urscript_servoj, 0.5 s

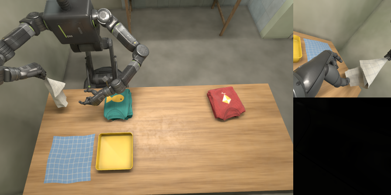R joints 106 18 -73 53 134 -116 -82, 472 -90 357, -8 7 -99, -74 66 11, 0, tips 9 43 125, 17 51 126, 6 45 62, -10 43 56, -22 42 51. L joints 60 45 -55 86 129 -44 16, 540 83 221, -32 -91 -26, -94 33 0, 39, tips 15 -10 124, 15 -84 125, 6 -44 74, -10 -40 66, -22 -39 60. Torso joints 270. Base. Camera 969 443 1074, -42 2 -91, 7 100 -1
servoj([1.8416, 0.3172, -1.2669, 0.9202, 2.3398, -2.0202, -1.4274]) # right
rq_move(255) # right
set_thumb([0.009, 0.043, 0.125]) # right
set_index([0.017, 0.051, 0.126]) # right
set_middle([0.006, 0.045, 0.062]) # right
set_ring([-0.010, 0.043, 0.056]) # right
set_little([-0.022, 0.042, 0.051]) # right
servoj([1.0529, 0.7814, -0.9547, 1.4978, 2.2564, -0.7662, 0.2840]) # left
rq_move(151) # left
set_thumb([0.015, -0.010, 0.124]) # left
set_index([0.015, -0.084, 0.125]) # left
set_middle([0.006, -0.044, 0.074]) # left
set_ring([-0.010, -0.040, 0.066]) # left
set_little([-0.022, -0.039, 0.060]) # left
set_torso([0.270])
set_base([0.000, 0.000, 0.0000])

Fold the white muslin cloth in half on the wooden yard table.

rq_move(254) # right
set_thumb([0.017, 0.068, 0.116]) # right
set_index([0.021, 0.029, 0.116]) # right
set_ring([-0.010, 0.043, 0.055]) # right
set_little([-0.021, 0.042, 0.051]) # right
set_index([0.015, -0.083, 0.125]) # left
set_little([-0.021, -0.039, 0.060]) # left
set_base([0.000, 0.000, 0.0001])
